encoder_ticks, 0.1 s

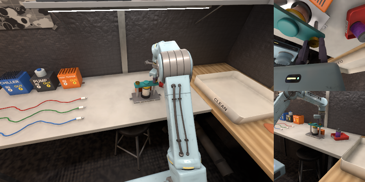R joints 2 36 -14 73 -15 85 93, 639 -100 986, 1 1 -100, 72 -69 0, 27. Torso joints 428. Base. Head -12 40. Camera 23 166 1425, 75 -16 -64, -21 -98 0
2071,2460,1890,2881,1874,3010,3106,27,428,0,0,2048,1908,2499

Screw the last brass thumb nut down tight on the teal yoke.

2028,2460,1804,2895,1929,3015,3376,0,428,0,0,2048,1907,2499
